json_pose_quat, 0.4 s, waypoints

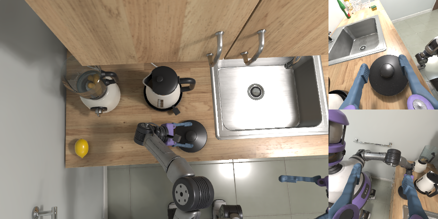R 329 -68 544, -19 89 -41, 97 10 -22, 100. L 540 133 106, -2 -85 -53, -100 2 0, 74. Camera 456 246 1247, 17 -2 -99, -5 -100 1
{"right": {"position": [0.329, -0.068, 0.544], "rotation": [0.461, -0.602, -0.583, -0.291], "gripper": 0.100}, "left": {"position": [0.540, 0.133, 0.106], "rotation": [0.348, 0.612, -0.623, 0.341], "gripper": 0.074}}

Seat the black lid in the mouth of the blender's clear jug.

{"left": {"position": [0.541, 0.123, 0.092], "rotation": [0.347, 0.614, -0.622, 0.341], "gripper": 0.070}}
